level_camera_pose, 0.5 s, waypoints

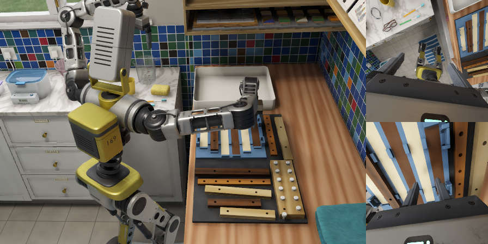R 230 1048 1347, -1 100 0, 100 1 -6, 41. L -229 705 1515, 0 100 0, 79 0 -62, 110. Base. Camera 1132, -3 60 80, 100 6 0
R557762587499600500600501494041 L443676629500600500579500438110 B500500500

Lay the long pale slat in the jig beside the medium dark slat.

R596767580500600500600500494041
